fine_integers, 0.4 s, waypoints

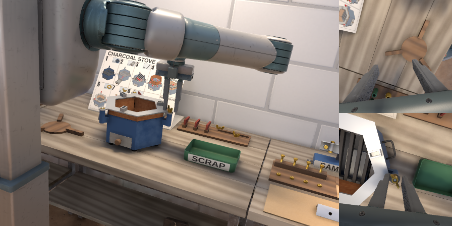R 473 -223 168, 0 0 -100, 14 -99 0, 30. L 454 260 187, 0 0 -100, -87 -50 0, 82. Base. Camera -647 -620 589, 88 31 -35, 37 -92 11
47308,-22349,16757,-31316,-2144,-17,2986,45390,25990,18707,27161,-15781,21,8155,0,0,0

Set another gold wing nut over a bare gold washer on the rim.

47970,-22692,19779,-31275,-2591,-6,2986,45350,26009,18726,27165,-15783,21,8155,-17,-5,1
